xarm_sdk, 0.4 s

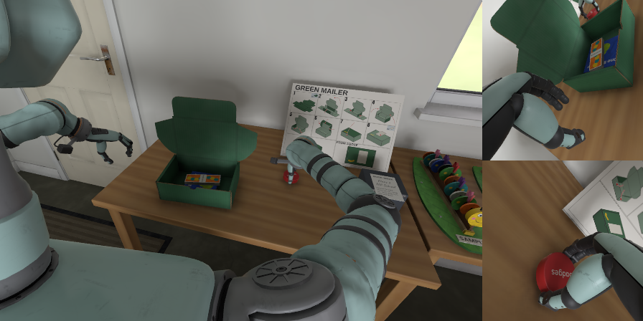R 700 -310 775, 0 0 -100, 99 -14 0, 51, tips 13 10 105, 18 74 106, 3 73 105. L 549 232 904, 14 -6 -99, -69 71 -14, 40, tips 13 -13 104, 18 -65 105, 4 -65 105. Base. Camera 10 -191 1323, 81 8 -58, 12 -99 3
right.set_servo_cartesian([700.5, -310.0, 774.5, -179.9, 0.0, 82.1])
right.set_gripper_position(538)
right.move_thumb(13.1, 9.9, 104.6)
right.move_index(17.7, 73.7, 105.7)
right.move_middle(3.0, 73.2, 105.2)
left.set_servo_cartesian([548.7, 232.4, 904.1, -172.0, 3.1, -135.6])
left.set_gripper_position(424)
left.move_thumb(12.8, -12.6, 104.2)
left.move_index(18.1, -65.5, 105.0)
left.move_middle(3.7, -65.4, 105.0)
base.move(0.0, 0.0, 0.0)

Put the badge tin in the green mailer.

right.set_servo_cartesian([669.1, -289.9, 818.0, -179.9, 0.1, 91.2])
right.set_gripper_position(380)
right.move_thumb(13.2, 25.9, 102.6)
right.move_index(17.6, 66.7, 105.7)
right.move_middle(3.2, 64.9, 104.3)
left.set_servo_cartesian([548.4, 232.4, 904.4, -172.0, 3.0, -135.6])
left.set_gripper_position(423)
left.move_thumb(12.7, -12.7, 103.9)
left.move_index(18.2, -65.5, 105.0)
left.move_middle(3.7, -65.4, 104.9)
base.move(0.2, -0.1, 0.0)
